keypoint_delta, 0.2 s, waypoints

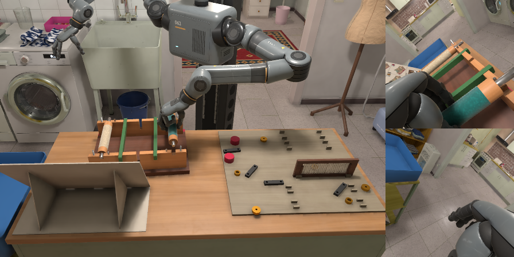R -591 615 1426, 0 100 0, -89 0 -46, 96, tips 17 -13 122, 29 106 123, 6 107 125, -18 107 121. L -72 703 963, 0 100 0, 100 0 9, 27, tips 17 -24 123, 25 -68 125, 6 -68 125, -14 -42 56. Base. Camera 839, 1 60 80, 100 -1 0

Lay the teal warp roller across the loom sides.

R500500500 L501503500484500499513499501t502480494i499511497m500512496r500500500 B500500500
